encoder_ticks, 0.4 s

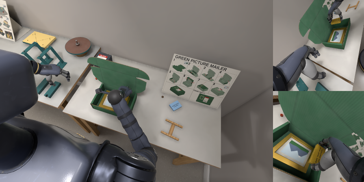R joints 15 11 -45 116 -8 -93 44, 451 -38 132, 0 0 -100, 100 1 0, 74, tips 15 4 125, 21 93 126, 4 93 125, -12 93 122, -28 91 108. L joints 5 99 -30 128 84 -28 -5, 385 318 221, 0 0 -100, -76 65 0, 64, tips 15 -7 125, 23 -86 125, 6 -86 125, -10 -40 66, -22 -39 60. Torso joints 810. Base. Camera 81 -221 885, 51 13 -85, 32 -95 4
2222,2175,1539,3368,1961,994,2552,74,15,4,125,21,93,126,4,93,125,-12,93,122,-28,91,108,2101,3171,1706,3510,3008,1728,1990,64,15,-7,125,23,-86,125,6,-86,125,-10,-40,66,-22,-39,60,810,0,0,2048

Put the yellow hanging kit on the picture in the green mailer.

2271,2052,1445,3217,1896,1010,2627,59,16,32,123,21,80,127,4,83,124,-12,89,122,-28,91,108,2101,3170,1707,3510,3007,1726,1992,64,15,-7,125,23,-86,125,6,-86,125,-10,-40,66,-21,-39,60,809,0,0,2048
